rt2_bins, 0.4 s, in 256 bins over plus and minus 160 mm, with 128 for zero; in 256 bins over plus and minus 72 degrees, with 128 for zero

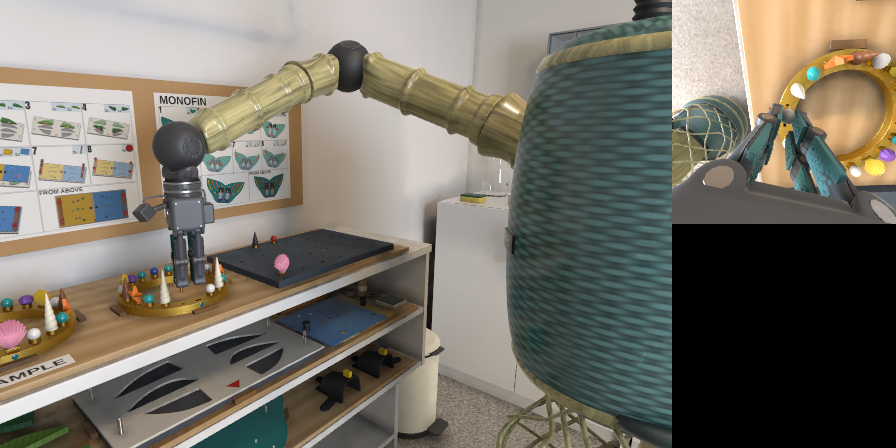R 745 -23 904, 0 0 -100, 64 -77 0, 16. Base. Camera 332 661 1162, 19 -96 -21, -98 -20 0

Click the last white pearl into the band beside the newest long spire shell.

0 129 128 112 128 128 128 254 128 128 128
